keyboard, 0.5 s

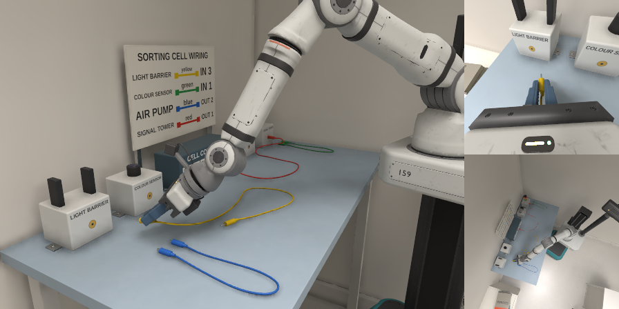R -185 354 700, -77 63 9, 12 1 99, 11. Base. Camera 406, 0 29 96, 100 1 0

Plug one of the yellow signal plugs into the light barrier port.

> a65 f4 s30 e20 x11
